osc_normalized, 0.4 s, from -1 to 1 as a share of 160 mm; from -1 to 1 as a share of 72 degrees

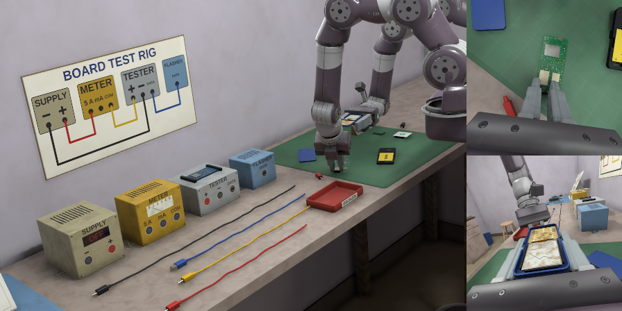R 432 8 100, -3 100 0, 100 3 0, 53. L 407 137 21, 17 -45 -88, -94 -34 0, 16. Base. Camera -438 1610 686, 60 -72 -33, -79 -60 -12

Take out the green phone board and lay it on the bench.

[0.002, 0.001, -0.001, 0.000, 0.000, 0.000, 0.08, 0.002, 0.001, 0.001, -0.001, -0.006, 0.001, 0.41, 0.000, 0.000, 0.000]
